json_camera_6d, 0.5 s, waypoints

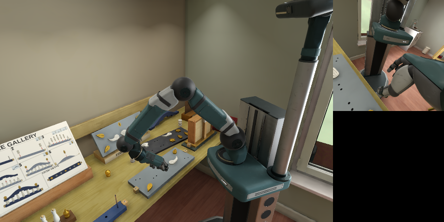R -34 289 976, 20 69 70, 93 9 -36, 35, tips 15 13 124, 15 81 126, 6 43 74. Base. Camera 833, -4 -91 -42
{"arm": {"position": [-0.034, 0.289, 0.976], "rotation": [0.311, -0.722, 0.618, 0.929, 0.094, -0.358], "gripper": 0.035, "thumb": [0.015, 0.013, 0.124], "index": [0.015, 0.081, 0.126], "middle": [0.006, 0.043, 0.074]}, "base": [0.000, 0.000, 0.000]}

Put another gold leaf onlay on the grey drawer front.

{"arm": {"position": [-0.034, 0.289, 0.976], "rotation": [0.309, -0.724, 0.617, 0.930, 0.094, -0.356], "gripper": 0.035, "thumb": [0.015, 0.013, 0.124], "index": [0.015, 0.081, 0.126], "middle": [0.006, 0.043, 0.073]}, "base": [0.105, -0.015, -0.296]}
